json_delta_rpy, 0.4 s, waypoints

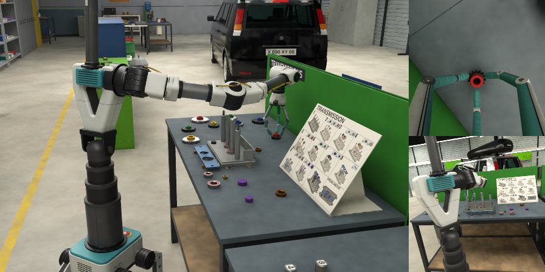R 612 -609 34, 0 0 -100, 34 94 0, 41, tips 0 -27 200, 23 13 200, -23 13 200. Base. Camera -1268 -1204 665, 84 44 -32, 47 -88 0

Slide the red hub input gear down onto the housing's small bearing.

{"arm": {"position": {"x": 0.0, "y": 0.0, "z": -8.0}, "rotation": {"roll": 0.1, "pitch": 0.3, "yaw": 0.0}, "grip": 0.22, "thumb": {"thumb_x": 0.0, "thumb_y": 1.6, "thumb_z": 0.0}, "index": {"index_x": -1.6, "index_y": -1.1, "index_z": 0.0}, "middle": {"middle_x": 1.6, "middle_y": -0.6, "middle_z": 0.0}}}
